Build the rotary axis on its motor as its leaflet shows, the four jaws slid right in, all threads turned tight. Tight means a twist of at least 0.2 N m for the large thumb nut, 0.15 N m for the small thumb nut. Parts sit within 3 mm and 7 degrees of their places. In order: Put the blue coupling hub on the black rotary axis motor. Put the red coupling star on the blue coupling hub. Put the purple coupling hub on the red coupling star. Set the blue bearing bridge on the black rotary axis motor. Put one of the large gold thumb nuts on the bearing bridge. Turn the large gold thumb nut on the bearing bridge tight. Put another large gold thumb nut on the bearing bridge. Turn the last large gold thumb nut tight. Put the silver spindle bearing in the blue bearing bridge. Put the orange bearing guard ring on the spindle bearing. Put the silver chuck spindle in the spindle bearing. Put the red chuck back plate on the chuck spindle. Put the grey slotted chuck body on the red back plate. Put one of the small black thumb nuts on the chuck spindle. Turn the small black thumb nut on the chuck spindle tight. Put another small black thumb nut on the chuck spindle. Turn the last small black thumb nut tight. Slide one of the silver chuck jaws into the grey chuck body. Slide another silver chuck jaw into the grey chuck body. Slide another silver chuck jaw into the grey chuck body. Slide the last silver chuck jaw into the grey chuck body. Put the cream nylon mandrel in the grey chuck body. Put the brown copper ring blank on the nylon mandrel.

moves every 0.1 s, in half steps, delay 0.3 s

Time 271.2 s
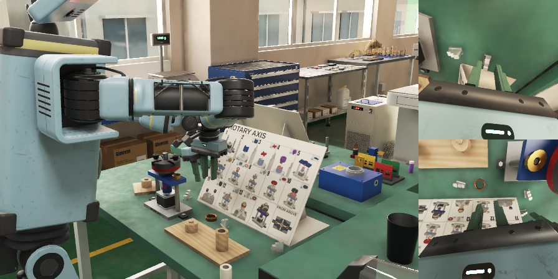C516 R500625578501600500421501561025e515547505 L490646627515598487567500575029e407575631

L501508498
L500520494
L502530492
L504532493
L505526497
L502516499
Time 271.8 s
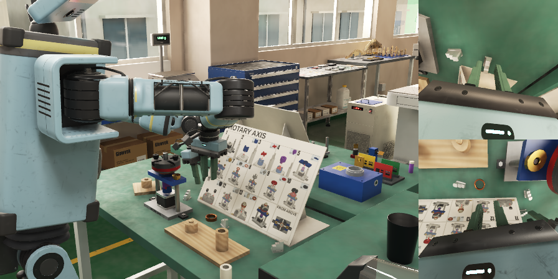C516 R500625578501600500421501561025e515547505 L490650626515598487567500575029e408577629

hold
hold
L500500500500500500471
hold
hold
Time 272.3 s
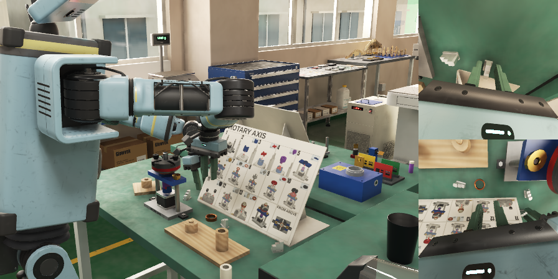C516 R500625578501600500421501561025e515547505 L491654626515598487567500575029e409578626

hold
hold
hold
L496478501e492486521
L487454501500502500500e482478536
L474426495500508500500e465472552
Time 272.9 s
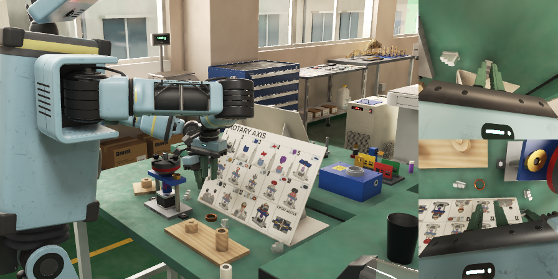C516 R500625578501600500421501561025e515547505 L491654626515598487567500575011e409578626

L462408481500510500500
L452398472499510502500
L449396467498510501500
L446398462498512501500
L446402462499512502500e469460537
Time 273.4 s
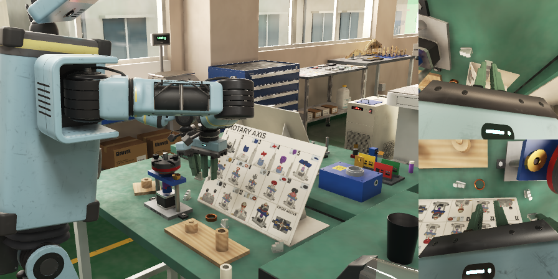C516 R500625578501600500421501561025e515547505 L483634623515598487571499571011e400571640

L452418464499510502500e478462527
L461438468499510502500
L475468477
L489492487
L497502495498502499500
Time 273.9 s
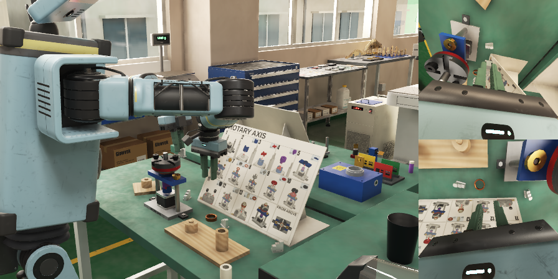C516 R500625578501600500421501561025e515547505 L471611613513598485577499563011e392562649

hold
L500500500500500500500
hold
hold
hold
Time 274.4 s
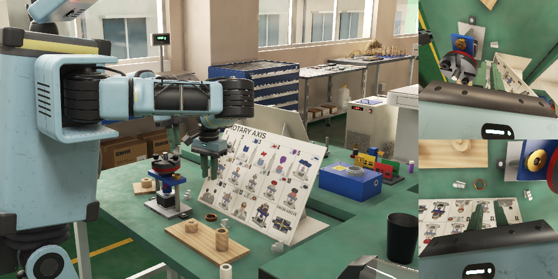C516 R500625578501600500421501561025e515547505 L469610612513598485578500562011e391562649

L485486500500502500500
L466472497500504500500
L436470493498508499500
R498500499 L414484487498510499500
L428514482498508501500
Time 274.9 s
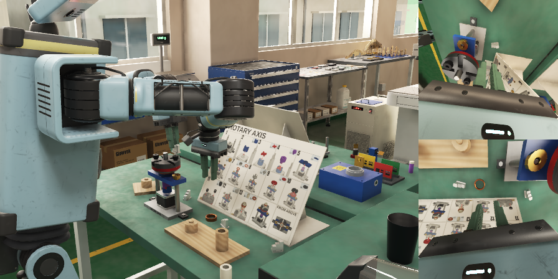C516 R500625578501600500421501561025e515547505 L466607611513598485579499561011e389561651

L459538482499504502500
L485538487499502502500
L497522495
hold
hold
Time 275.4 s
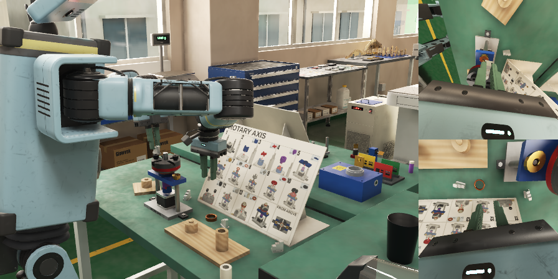C516 R500625578501600500421501561025e515547505 L452611608512598483582500557011e378564654

hold
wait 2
L501500498
L503500497501502498500
L504500495
L506500493
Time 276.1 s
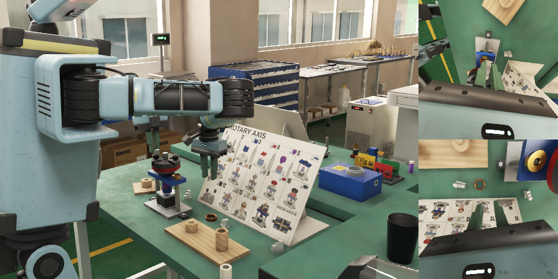C516 R500625578501600500421501561025e515547505 L452612607511598483582500557011e378565654

L507500491
L507498491
L507498490
L507500490
L505500491
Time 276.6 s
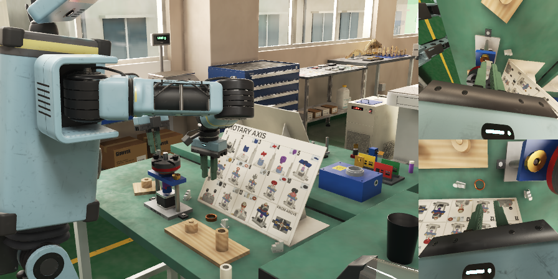C516 R500625578501600500421501561025e515547505 L453612606512598483583499556011e380565653

L505500491
L505500491500498500500
L505500491500494500500
L502500492500492500500
L500500492500490500500
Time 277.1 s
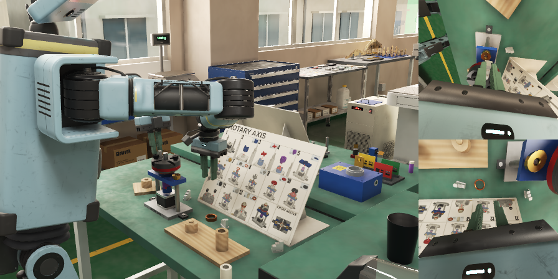C516 R500625578501600500421501561025e515547505 L454612603512598483583499556011e382565652

L501500490499490502500
L501500488499492502500
L501500490500492500500
L501500490498490499500
L501500490498492499500
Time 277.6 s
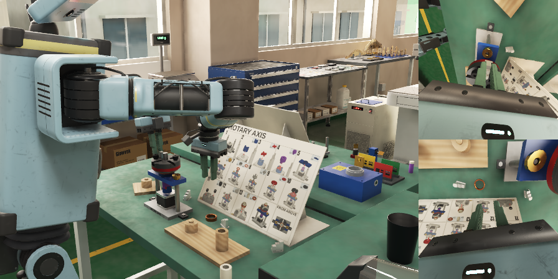C516 R500625578501600500421501561025e515547505 L455612601513598485578499563011e384566651

L502500492
L504500493
L504500493
hold
hold
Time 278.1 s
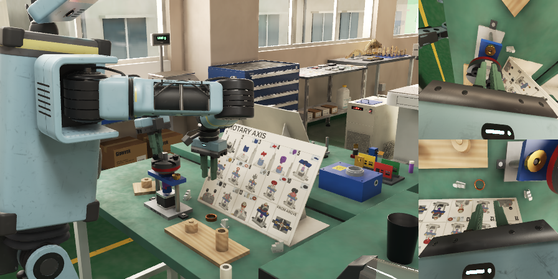C516 R500625578501600500421501561025e515547505 L456612599515598485574499567011e385567650

L501500498500500500500
hold
hold
hold
L500500500500500500500
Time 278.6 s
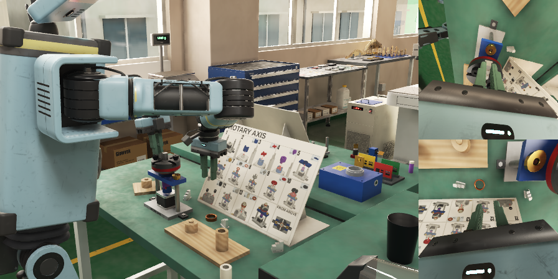C516 R500625578501600500421501561025e515547505 L456612599514598486574499567011e386567650

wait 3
L500500500500500500510
L500500500500500500505
hold
R506492493 L497488503
R516480481 L493468509498500499500
R536476460 L500452516500518500500
R557480435 L509450521504548501506
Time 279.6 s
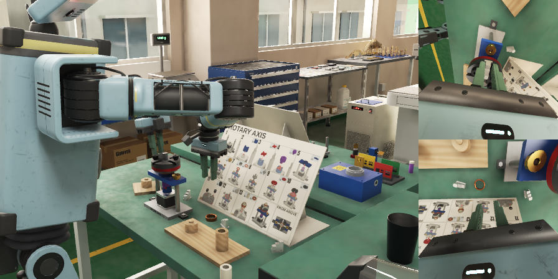C516 R500625578501600500421501561025e515547505 L456612599514598486574499567016e386566650

R572490420 L532474527506570502500
R574500415e508488413 L555508534505582504509
R564512426 L569542536503584503500
R550518445 L573562535499582502500
R533522463 L569580529498580501508
